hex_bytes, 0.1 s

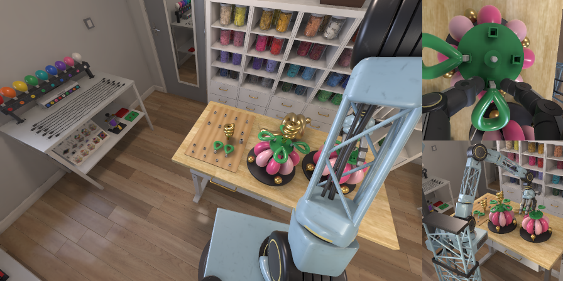R 636 615 437, 19 96 -20, -41 -11 -90, 23, tips 0 -24 175, 30 120 161, 0 22 178, -30 121 160. Base. Camera 847, 0 79 61, 100 0 0

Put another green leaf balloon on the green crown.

7FD8127AF8058037E5DA180080080080080A7ED800800800800800800800800800
